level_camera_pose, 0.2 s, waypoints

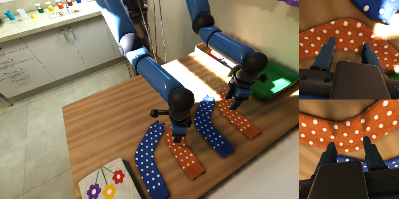R 65 552 262, 0 100 1, -3 1 -100, 54. L 338 552 409, 0 100 0, 3 0 100, 54. Base. Camera 601, -7 77 63, 100 8 0
R516638316500600501497501400054 L584638352500600500503500600054 B500500500

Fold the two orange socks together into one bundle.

R517641316500600501497501400054 L585641352500600500503500600054
